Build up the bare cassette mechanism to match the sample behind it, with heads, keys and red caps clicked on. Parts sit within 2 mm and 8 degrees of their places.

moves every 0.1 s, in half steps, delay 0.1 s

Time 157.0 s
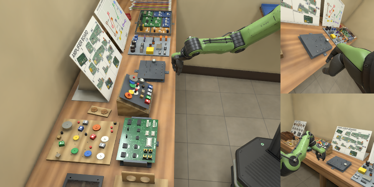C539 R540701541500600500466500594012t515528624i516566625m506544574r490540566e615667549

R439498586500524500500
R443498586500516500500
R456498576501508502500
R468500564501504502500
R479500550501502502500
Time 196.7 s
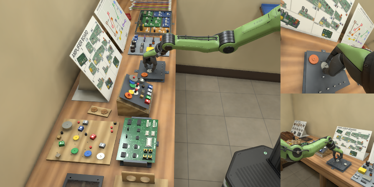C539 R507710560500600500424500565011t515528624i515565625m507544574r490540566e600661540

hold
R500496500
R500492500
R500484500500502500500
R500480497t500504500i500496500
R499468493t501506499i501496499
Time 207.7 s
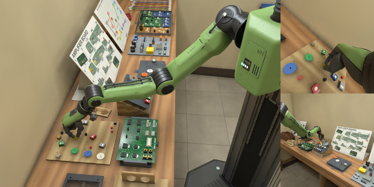C539 R423710443500600500400500495000t515537624i517558626m507544564r490542556e517664470

R505430509500506500500
R507414512500508500500
R509398518500510500500
R512390523500510500500
R515386529500512500500
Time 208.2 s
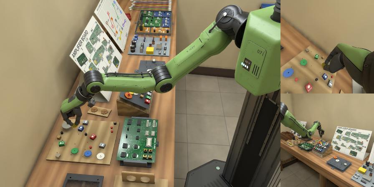C539 R425692446500600500400500501000t515537624i517558626m507544563r490542556e516663472

R520390534500514500500
R525396546500518500500
R529406557499524498500
R539428572501530497500
R545450583501534497500
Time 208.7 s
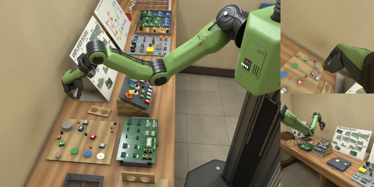C539 R430665456499600500401499516000t515538624i517558626m507544563r490542556e511658478

R544478581502536499500
R538496575500536500500
R531508560502530499500
R524508544502524499500
R513506525
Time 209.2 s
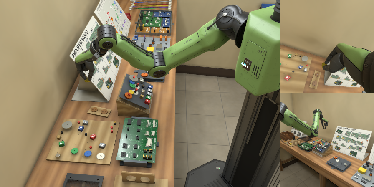C539 R441659476500600500411500546000t515538624i517558626m507544563r490542556e513658493

hold
R501500502
hold
hold
B494500499
B483500497
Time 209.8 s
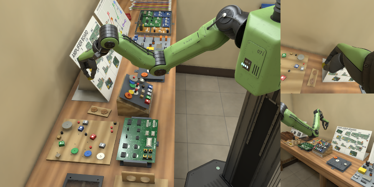C539 R442659478500600500413500549000t515538624i517558626m507544563r490542556e514658494

B469500493
B457501489
B447501486
B440501487
B435501488
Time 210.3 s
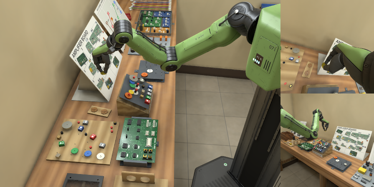C539 R461659491500600500414500551000t515538624i517558626m507544563r490542556e536658507

B432501487
B431501487
B433501487
B439501488
B447501490
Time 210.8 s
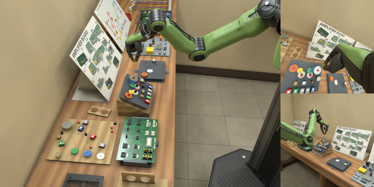C539 R491659511500600500416500555000t515538624i517558626m507544563r490542556e564658522

B456501492
B466500495
B479500497
hold
hold
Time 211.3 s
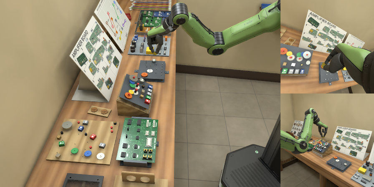C539 R513659524499600500418499557000t515538624i517558626m507544563r490542556e585658532

hold
hold
hold
hold
hold
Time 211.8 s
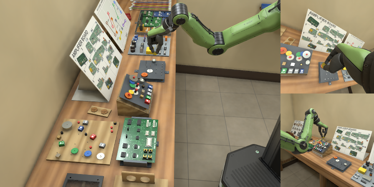C539 R512659523500600500418500557000t515538624i517558626m507544563r490542556e585658532

hold
hold
hold
R496498515500506500500
R492496533500514500500
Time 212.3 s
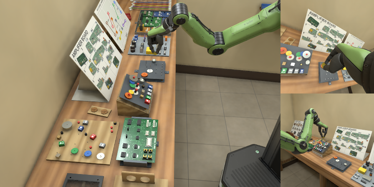C539 R512659523500600500418500557000t515538624i517558626m507544563r490542556e585658532

R485494553500522500500
R483496567500526500500
R479510580500530500500
R479528585500532500500
R481550581500528500500
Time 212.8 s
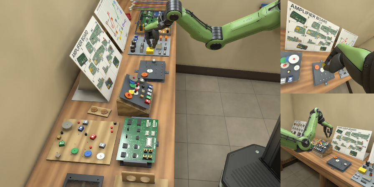C539 R508660539500600500432500573000t515538624i517558626m507544563r490542556e584653540

R484568569500524500500
R488582554501518502500
R490588544501512502500
R493590535
R495588526
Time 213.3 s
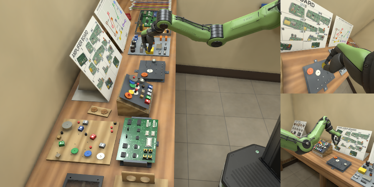C539 R504679555500600500446500584000t515538624i517558626m507544563r490542556e588655544

R496580518
R498566514500498500500
R499548508
R501534504501498502500
R500516500501498502500
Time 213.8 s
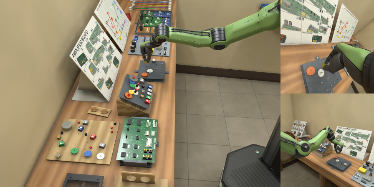C539 R503696559501600500445501583000t515538624i517558626m507544563r490542556e590658544

R500504500
hold
hold
R498506494500496500500
R496516488500492500500
R496530488500490500500
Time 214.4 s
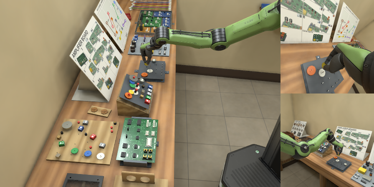C539 R503699558500600500443500582000t515538624i517558626m507544563r490542556e591660543

R500536493500492500500
R500532497500494500500
R500522500500496500500
R499512498
hold
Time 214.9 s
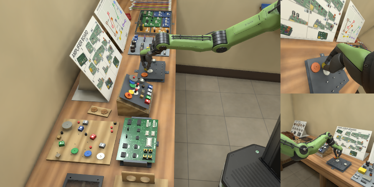C539 R502706557500600500438500578000t515538624i517558626m507544563r490542556e592662542

hold
hold
R500502500
R501506502500498500500
R502508499
R502506499
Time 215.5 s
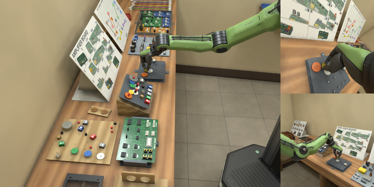C539 R502707557500600500437500578000t515538624i517558626m507544563r490542556e593662542

hold
hold
R500500500
R500496500
R500494500
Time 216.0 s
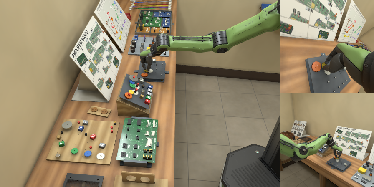C539 R502707557500600500437500578000t515538624i517558626m507544563r490542556e593662542

R500492500
hold
hold
hold
R502502499
R502506499
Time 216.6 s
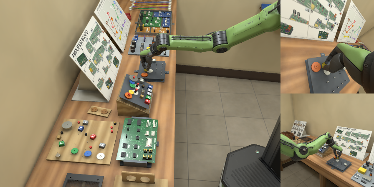C539 R502706557500600500437500578000t515538624i517558626m507544563r490542556e593662542

R502506499
R502506499
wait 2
R500500500
R500498500
R500496500500502500500
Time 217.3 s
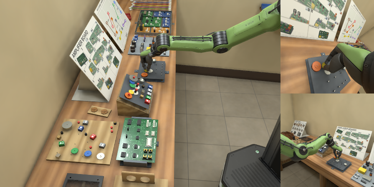C539 R503707557500600500437500578000t515538624i517558626m507544563r490542556e593662542

R500494500
hold
hold
hold
R500502500
R498504501
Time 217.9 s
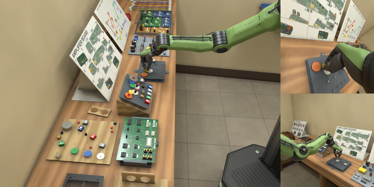C539 R502706557500600500438500578000t515538624i517558626m507544563r490542556e593662542

R498506501
R500504500
hold
hold
R500504500500498500500
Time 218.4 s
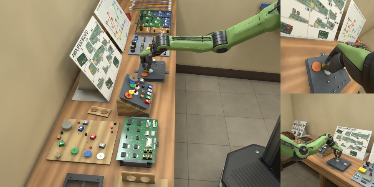C539 R502707557500600500438500578000t515538624i517558626m507544563r490542556e593662542

R500508500
R500510500
R500506500t502513495m500501500r500501500
Rt501509497i500489496m500500503r500500502
Rt501500499i499497498m500499507r500498506
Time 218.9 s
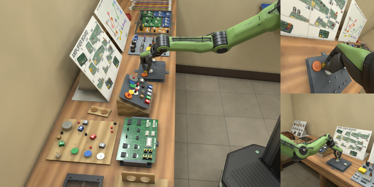C539 R502709557500600500437500578000t515538624i517558626m507544563r490543556e593662542

R502500499t501495500i499503500m500499510r500497507
Rt500494500i499504500r500499505
Ri499505500m499500505r500500505
Ri499502500r500500504
hold
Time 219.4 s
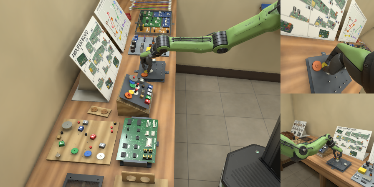C539 R502709557500600500437500578005t515532624i516561625m507543573r490541563e593662542

hold
hold
R500496500
R500492500
R500486500500502500500
R502480499500504500500t500498500i500502500
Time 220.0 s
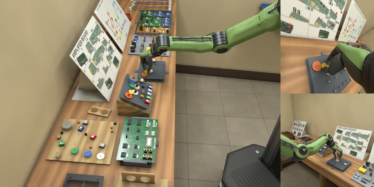C539 R502708557500600500438500578006t515531624i515562625m506543574r490540566e593662542

R506470495500506500500
R512460486500506500500
R517450465500500500500
R521446445500492500500
R517450423502480499500
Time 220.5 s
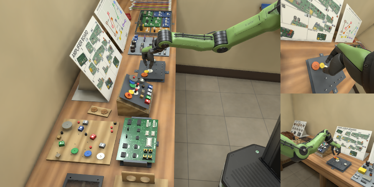C539 R505699552500600500439500579009t515530624i516563625m506543574r490540566e593662543

R513460410500470497500
R508470407500464497500
R506478411502462499500
R503482413502462499500
R501486414500462497500
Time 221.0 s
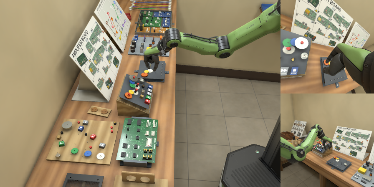C539 R508690531500600502419499559009t515530624i516563625m506543574r490540566e595666537

R500488416502462499500
R500490416502462499500
R500492416502462499500
R499494414502462499500
R497498412502462499500
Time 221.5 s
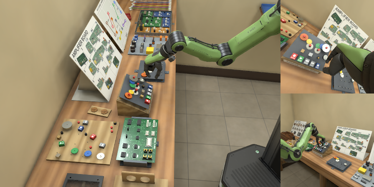C539 R508687508501600504403500526009t515530624i516563625m506543574r490540566e594670524

R496498411502462499500
R496500411500464500500
R498500410501464502500
R496502406501462502500
R495506402503462500500
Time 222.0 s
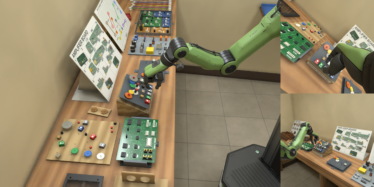C539 R507687487499600506400500496009t515530624i516563625m506543574r490540566e593671512

R492508399503462500500
R491512397503462500500
R489516394503464500500
R486520393501466502500
R484526400501470502500
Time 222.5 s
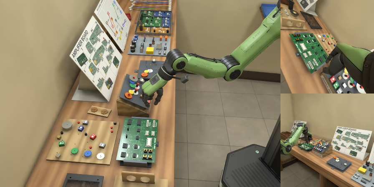C539 R505690462497600508407500463009t515530624i516563625m506543574r490540566e592668495

R480532413501476502500
R478538437500484500500
R478538459
R484526482498498501500
hold
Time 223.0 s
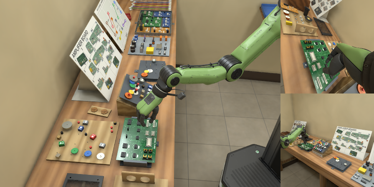C539 R499698445496600508414501449009t515530624i516563625m506543574r490540566e588660484

hold
hold
B501500499
B509500495
B523500486
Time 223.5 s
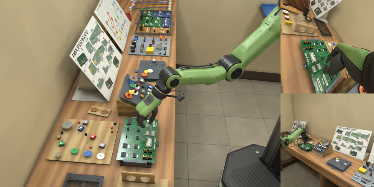C539 R499699445495600507414500449009t515530624i516563625m506543574r490540566e587660484

B539499476
B551499469
B557498467
B556498467
R501498502 B549499471
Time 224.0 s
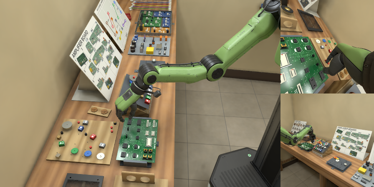C539 R472699457496600508409500459009t515530624i516563625m506543574r490540566e564660486

B537499480
B520500488
R504496499
hold
R506494500
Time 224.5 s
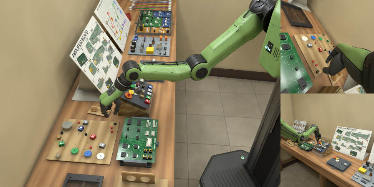C539 R462699462497600508407500463009t515530624i516563625m506543574r490540566e555660487

hold
hold
hold
hold
hold
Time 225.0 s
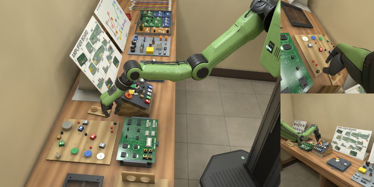C539 R462699462497600508407500463009t515530624i516563625m506543574r490540566e555660487

hold
R499502501
R504510507500502500500
R510520516500504500500
R510536516
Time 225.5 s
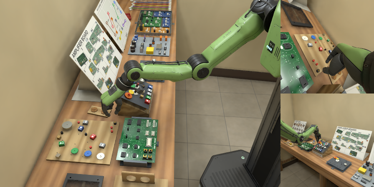C539 R463700463497600508407500464009t515530624i516563625m506543574r490540566e556660488

R504546510500502500500
R501544504
R500532503
R501516501
hold
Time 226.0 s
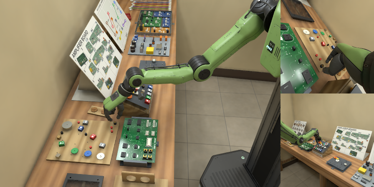C539 R464710465497600508406500465009t515530624i516563625m506543574r490540566e558663489

hold
hold
R500506494
R500514492500498500500
R500516492
R500514494
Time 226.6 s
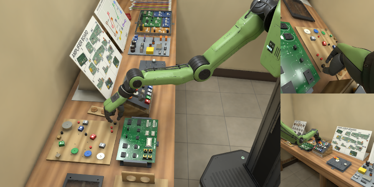C539 R464711464497600508407500464009t515530624i516563625m506543574r490540566e558663489

R500510497
hold
R500502500
Rt500504500i500496500
Rt500505500i500495500
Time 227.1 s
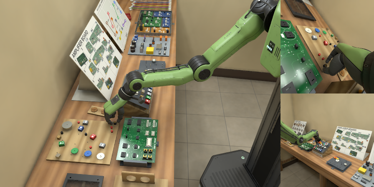C539 R464713463497600508407500464009t515530624i516563625m506543574r490540566e558663488

Rt500505500i500495500
Rt500505500i500495500
Rt500504500i501495500
Rt501503499i501496499r500500499
Rt501504498i501495498m500500497r500500497
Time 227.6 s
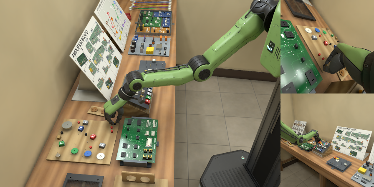C539 R464713463497600508407500464001t515534625i516558626m506543574r490540566e558663488

Rt501508498i501492498
Rm501500497r500500497
Ri501493498m501500497r500500497
hold
Rt500507498m500500497r500501498
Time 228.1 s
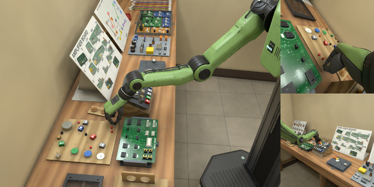C539 R464713463497600508407500464000t515535625i516557626m507543570r490540562e558663488

R500500500
R500496500
R500488500
R500480500
R501468501
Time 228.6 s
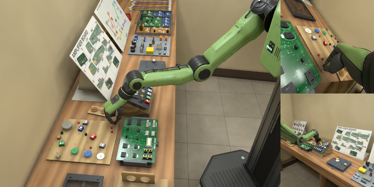C539 R464711463497600508407500464000t515539624i517553625m507543568r490541560e558663488

R500452503r500500499
R500432508500502500500
R500418517500504500500t500502501i500499501m500500507r500499506
R501440516500504500500
R500476508t500503501
